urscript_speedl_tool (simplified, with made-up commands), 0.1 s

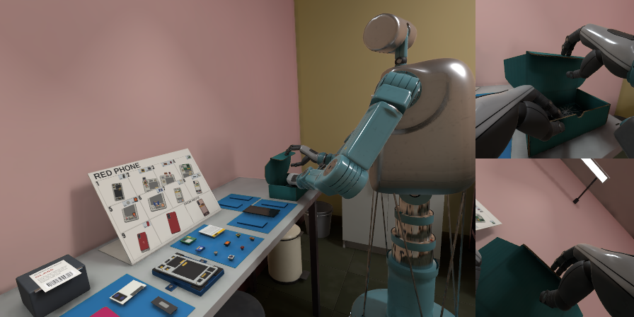R 233 267 1204, -74 43 51, -35 -90 24, 44, tips 15 19 124, 22 79 124, 4 78 125. L 254 379 1123, 36 65 67, 76 21 -61, 0, tips 15 -39 124, 24 -53 126, 4 -50 125. Base. Camera 433, -2 19 98, 100 9 0

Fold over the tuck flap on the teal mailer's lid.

right: speedl(in_tool([0.000, -0.041, 0.056, 0.09, 0.01, 0.01]), a=5)
right: rq_move(125)
right: set_thumb([0.000, 0.009, -0.003])
right: set_index([0.000, 0.000, 0.000])
right: set_middle([0.000, 0.000, 0.000])
left: speedl(in_tool([0.000, 0.000, 0.000, 0.00, 0.00, 0.00]), a=5)
left: rq_move(255)
left: set_thumb([0.000, 0.000, 0.000])
left: set_index([0.000, 0.000, 0.000])
left: set_middle([0.000, 0.000, 0.000])
set_base([0.000, 0.000, 0.00])
